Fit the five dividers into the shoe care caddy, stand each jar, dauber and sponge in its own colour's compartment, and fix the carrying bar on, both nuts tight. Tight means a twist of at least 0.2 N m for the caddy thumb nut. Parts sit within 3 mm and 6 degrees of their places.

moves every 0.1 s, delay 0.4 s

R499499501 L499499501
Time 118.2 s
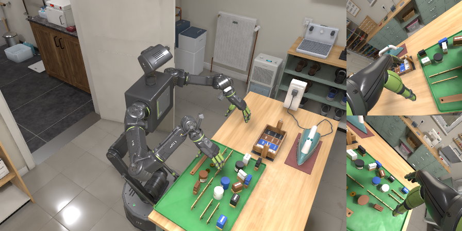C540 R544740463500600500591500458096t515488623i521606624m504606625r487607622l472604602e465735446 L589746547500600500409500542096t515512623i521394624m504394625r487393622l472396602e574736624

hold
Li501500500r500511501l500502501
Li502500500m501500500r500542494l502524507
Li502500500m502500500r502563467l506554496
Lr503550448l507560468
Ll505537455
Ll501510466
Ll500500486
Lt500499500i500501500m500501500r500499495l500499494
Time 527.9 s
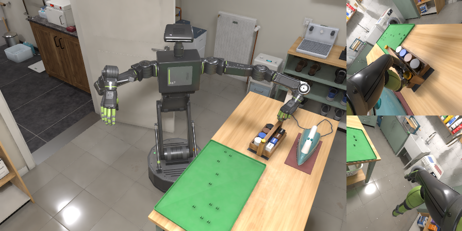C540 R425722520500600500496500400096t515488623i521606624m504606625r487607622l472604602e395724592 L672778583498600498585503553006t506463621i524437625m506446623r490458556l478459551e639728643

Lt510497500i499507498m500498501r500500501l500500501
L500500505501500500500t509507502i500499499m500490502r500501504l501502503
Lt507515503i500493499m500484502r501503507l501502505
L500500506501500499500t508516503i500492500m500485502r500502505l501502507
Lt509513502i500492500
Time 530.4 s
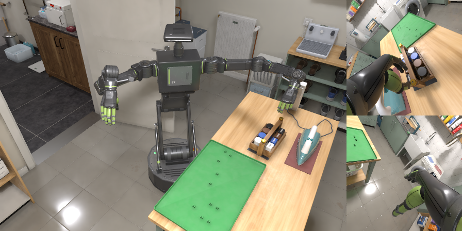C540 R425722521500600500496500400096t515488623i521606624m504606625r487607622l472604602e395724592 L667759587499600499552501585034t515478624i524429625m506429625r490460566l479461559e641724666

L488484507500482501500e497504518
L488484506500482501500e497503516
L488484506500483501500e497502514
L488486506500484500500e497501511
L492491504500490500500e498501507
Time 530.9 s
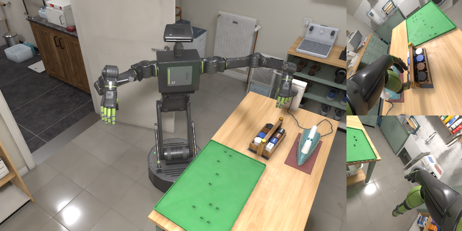C540 R425722521500600500496500400096t515488623i521606624m504606625r487607622l472604602e395725592 L661752590499600499524501597034t515478624i524429625m506429625r490460566l479461559e639725677

L497496502e500500502
Le500500500
L500499501
hold
hold
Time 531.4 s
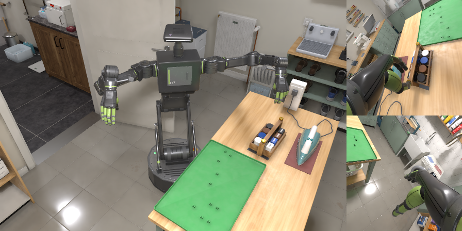C540 R425722521500600500496500400096t515488623i521606624m504606625r487607622l472604602e395725592 L656746592499600498499502600034t515478624i524429625m506429625r490460566l479461559e638726683

L499498502
L499498504
hold
hold
hold
hold
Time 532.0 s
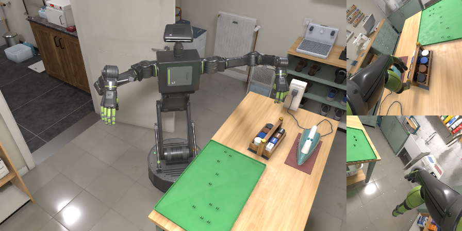C540 R425722521500600500496500400096t515488623i521606624m504606625r487607622l472604602e395725592 L656746592499600499499501600034t515478624i524429625m506429625r490460566l479461559e638726683

hold
hold
hold
hold
hold
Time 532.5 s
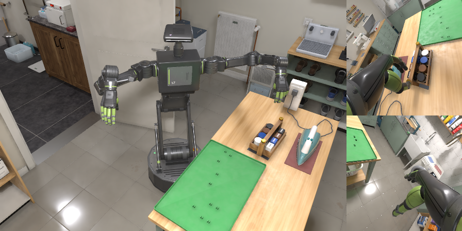C540 R425722521500600500496500400096t515488623i521606624m504606625r487607622l472604602e395725592 L656746592499600499499501600034t515478624i524429625m506429625r490460566l479461559e638726684

hold
hold
hold
hold
hold
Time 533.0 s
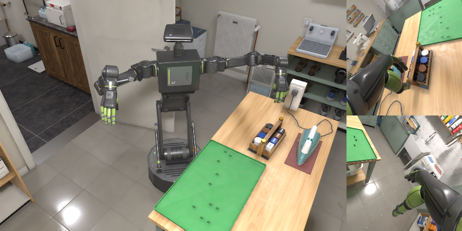C540 R425722521500600500496500400096t515488623i521606624m504606625r487607622l472604602e395725592 L656746592499600499499501600034t515478624i524429625m506429625r490460566l479461559e638726684

done
